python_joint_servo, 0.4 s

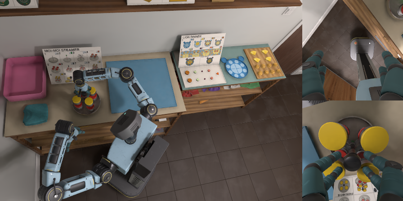R joints 109 25 -108 73 109 -86 11, 556 -134 184, 0 0 -100, 84 55 0, 43, tips 19 -30 131, 19 30 131, -19 29 131, -19 -30 132. L joints 144 53 -104 119 -48 101 -24, 328 179 348, 0 0 -100, 0 -100 0, 112, tips 19 66 131, 19 -66 131, -19 -66 131, -19 66 131. Torso joints 656. Base. Camera -90 299 1607, 14 -43 -89, -83 -55 14
right.servo_j([1.899, 0.440, -1.891, 1.278, 1.904, -1.493, 0.198])
right.gripper.move(0.043)
right.move_thumb(0.019, -0.030, 0.131)
right.move_index(0.019, 0.030, 0.131)
right.move_middle(-0.019, 0.029, 0.131)
right.move_ring(-0.019, -0.030, 0.132)
left.servo_j([2.521, 0.928, -1.821, 2.073, -0.831, 1.764, -0.424])
left.gripper.move(0.112)
left.move_thumb(0.019, 0.066, 0.131)
left.move_index(0.019, -0.066, 0.131)
left.move_middle(-0.019, -0.066, 0.131)
left.move_ring(-0.019, 0.066, 0.131)
torso.move(0.656)
base.move(0.000, 0.000, 0.000)

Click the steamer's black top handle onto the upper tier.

right.servo_j([2.056, 0.678, -1.860, 1.600, 1.941, -1.587, 0.359])
right.gripper.move(0.042)
right.move_thumb(0.019, -0.029, 0.131)
right.move_index(0.019, 0.029, 0.132)
right.move_middle(-0.019, 0.029, 0.132)
right.move_ring(-0.019, -0.029, 0.132)
left.servo_j([2.521, 0.928, -1.821, 2.075, -0.831, 1.763, -0.422])
